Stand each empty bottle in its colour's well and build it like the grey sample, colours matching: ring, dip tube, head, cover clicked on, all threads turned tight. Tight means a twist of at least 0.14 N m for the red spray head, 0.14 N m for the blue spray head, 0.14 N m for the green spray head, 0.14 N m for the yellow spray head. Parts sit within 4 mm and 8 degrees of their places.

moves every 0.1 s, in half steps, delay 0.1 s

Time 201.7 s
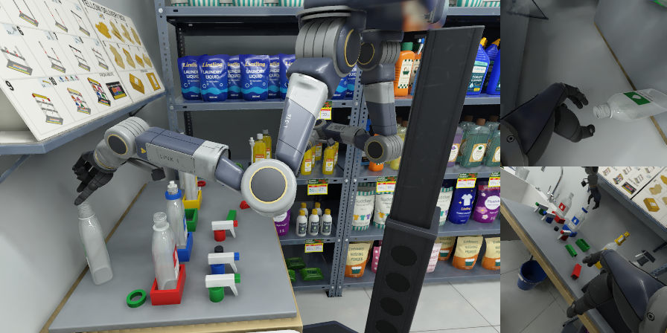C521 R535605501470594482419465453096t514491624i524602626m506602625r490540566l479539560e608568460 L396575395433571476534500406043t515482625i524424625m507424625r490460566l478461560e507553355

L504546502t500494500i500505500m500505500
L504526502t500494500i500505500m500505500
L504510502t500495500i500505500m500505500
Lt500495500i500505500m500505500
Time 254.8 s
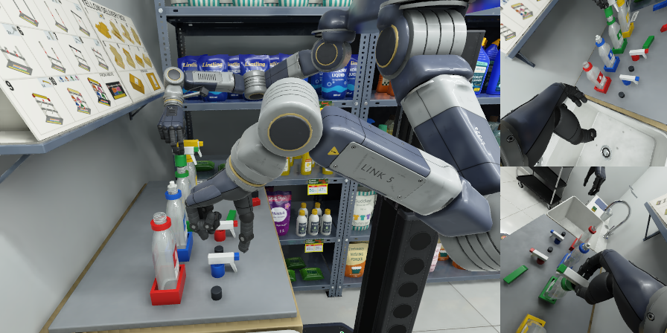C521 R440567460501600502507502400014t515531624i524561626m506560625r490542556l478541551e504521515 L487567340500600500584500445057t515489625i524417626m506417626r490460566l479461559e575552320

R504504491506500501500
R502504490514500502500
R503502488521500502500
R504504486523500503500e481474488
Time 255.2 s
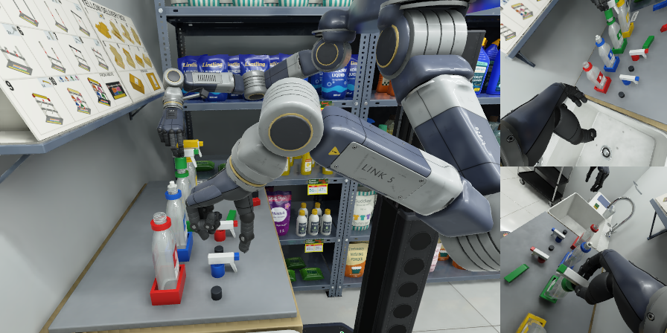C521 R440568458501600507507507400014t515531624i524561626m506560625r490543556l478541551e503521514 L487567340500600500584500445057t515489625i524417626m506417626r490460566l479461559e575552320

R503506488519500502500e484478487
R503504493514500502500
hold
hold
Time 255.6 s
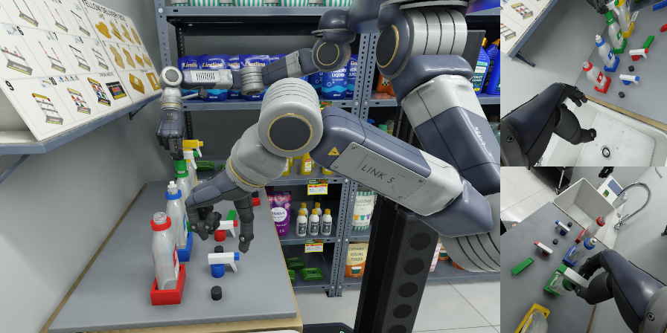C521 R440569456499598521507521403014t515531624i524560626m506560625r490543556l478541551e500517511 L487567340500600500584500445057t515489625i524417626m506417626r490460566l479461559e575552320

hold
hold
hold
R504502502
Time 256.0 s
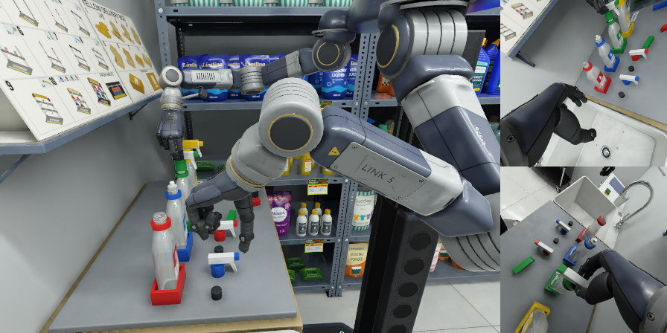C521 R441569456499598522507522403014t515531624i524560625m506560625r490543556l478541551e500516511 L487567340500600500584500445057t515489625i524417626m506417626r490460566l479461559e575552320

hold
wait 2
R501502503500524500500t501519494i498490497m500492497l500500501
R498502504500552500500t503527489i498485494m500488494
R498502504500580500500t504528489m500487494
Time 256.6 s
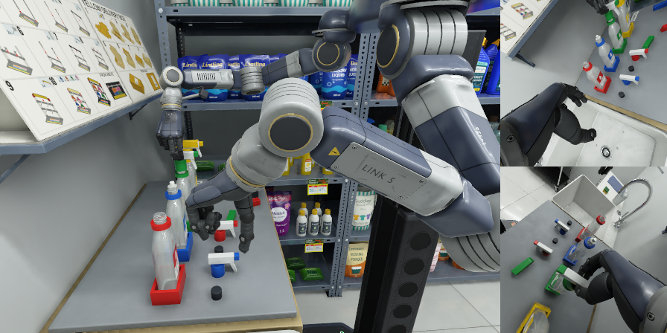C521 R441569456501598522500522402014t514531624i523560625m506560625r490543556l478541551e501517512 L487567340500600500584500445057t515489625i524417626m506417626r490460566l479461559e575552320

R498502504500598500500e525506533
R500502504500604500500l500500499
R499502506500604500500
R500502504500604500500e505496509
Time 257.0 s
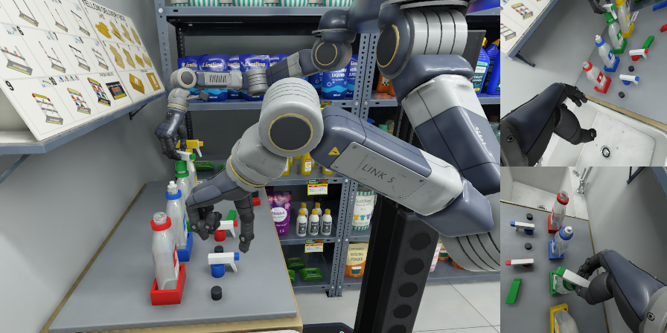C521 R440569457515597517439522424013t514531624i525559625m508560625r490543556l478541551e506519519 L487566340500600500584500445057t515489625i524417626m506417626r490460566l479461559e575551320

R500502504500604500500
R502502505500606500500
R502502505500608500500e481500474
R504502506500608500500t506528489
